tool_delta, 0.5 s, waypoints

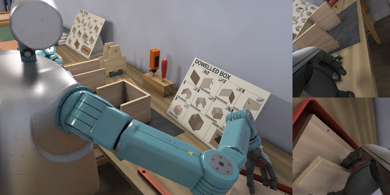R 356 669 642, -8 72 -69, 85 41 33, 54, tips 14 14 125, 21 79 125, 4 88 123. L -389 675 1288, -1 100 0, -92 0 40, 37, tips 14 -21 125, 21 -72 125, 4 -72 125. Base. Camera 739, 1 48 88, 100 -1 0

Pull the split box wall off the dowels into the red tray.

R507511488500500500496t501500500i500500500m499490502 L500500500500500500499t500500499i499501500m500500500 B500500500
